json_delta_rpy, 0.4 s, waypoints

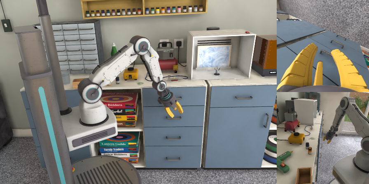R 573 -33 298, 49 -3 -87, -87 -3 -49, 47. Camera -202 -1026 987, 42 82 -40, 88 -48 -5

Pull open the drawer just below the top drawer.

{"arm": {"position": {"x": 16.7, "y": 26.0, "z": -64.1}, "rotation": {"roll": 1.4, "pitch": 0.5, "yaw": 0.7}, "grip": 0.46}}
